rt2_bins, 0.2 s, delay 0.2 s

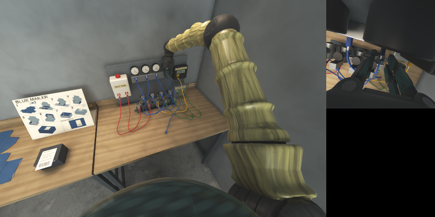R 1006 -333 273, 11 0 -99, 3 -100 1, 32. Base. Head -17 44. Camera 131 -25 759, 69 -21 -70, -29 -96 0

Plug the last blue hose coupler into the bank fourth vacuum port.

0 96 127 134 128 127 145 133 128 128 128 128 128
